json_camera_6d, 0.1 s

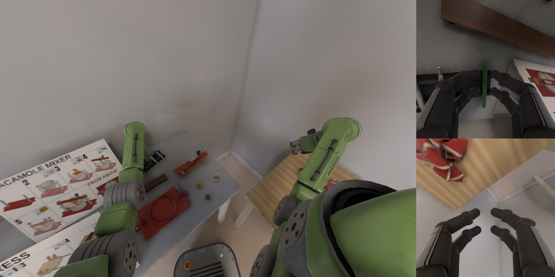R 440 51 673, 9 31 95, -99 8 7, 18, tips 18 -17 146, 18 17 146, -18 17 146, -18 -17 146. L -378 162 791, -15 80 59, -62 38 -68, 18, tips 18 17 147, 18 -17 147, -18 -17 147, -18 17 147. Base. Camera 752, 0 -68 -74
{"right": {"position": [0.440, 0.051, 0.673], "rotation": [0.050, 0.948, -0.313, -0.994, 0.077, 0.074], "gripper": 0.018, "thumb": [0.018, -0.017, 0.146], "index": [0.018, 0.017, 0.146], "middle": [-0.018, 0.017, 0.146], "ring": [-0.018, -0.017, 0.146]}, "left": {"position": [-0.378, 0.162, 0.791], "rotation": [0.768, 0.469, -0.436, -0.621, 0.383, -0.683], "gripper": 0.018, "thumb": [0.018, 0.017, 0.147], "index": [0.018, -0.017, 0.147], "middle": [-0.018, -0.017, 0.147], "ring": [-0.018, 0.017, 0.147]}, "base": [0.000, 0.000, 0.000]}

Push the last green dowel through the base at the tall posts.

{"right": {"position": [0.440, 0.051, 0.673], "rotation": [0.051, 0.948, -0.313, -0.994, 0.078, 0.075], "gripper": 0.017, "thumb": [0.018, -0.017, 0.146], "index": [0.018, 0.017, 0.146], "middle": [-0.018, 0.016, 0.146], "ring": [-0.018, -0.017, 0.146]}, "left": {"position": [-0.384, 0.180, 0.809], "rotation": [0.766, 0.475, -0.433, -0.624, 0.386, -0.679], "gripper": 0.018, "thumb": [0.018, 0.017, 0.147], "index": [0.018, -0.017, 0.147], "middle": [-0.018, -0.017, 0.147], "ring": [-0.018, 0.017, 0.147]}, "base": [0.000, 0.000, 0.000]}
